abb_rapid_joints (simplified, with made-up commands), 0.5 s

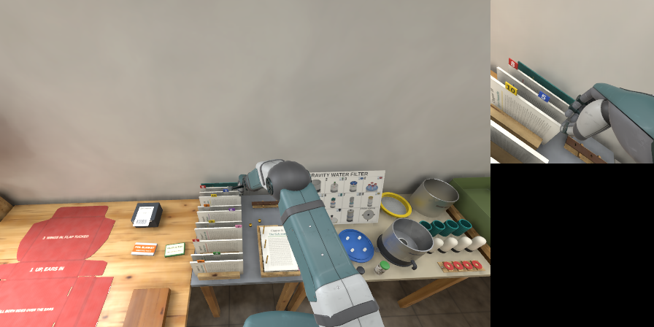R joints -25 67 77 -2 17, 677 308 187, -3 18 -98, 98 19 0, 13, tips 15 33 125, 21 61 125, 4 61 126. Torso joints 873. Base. Camera 20 185 1028, 71 11 -70, 15 -99 0
MoveAbsJ [-24.5,67.1,76.8,-2.3,17.2], v10, fine, tool0;
g_MoveTo 13.1;
Set_thumb [15.3,32.5,124.9];
Set_index [21.0,60.8,125.3];
Set_middle [3.8,60.5,125.6];
Set_torso [872.6];
Set_base [0.0,0.0,0.0];

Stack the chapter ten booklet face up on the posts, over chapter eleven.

MoveAbsJ [-24.5,71.6,74.0,-3.9,17.2], v80, fine, tool0;
g_MoveTo 13.4;
Set_thumb [15.2,32.7,124.9];
Set_index [21.1,60.7,125.3];
Set_middle [3.8,60.4,125.6];
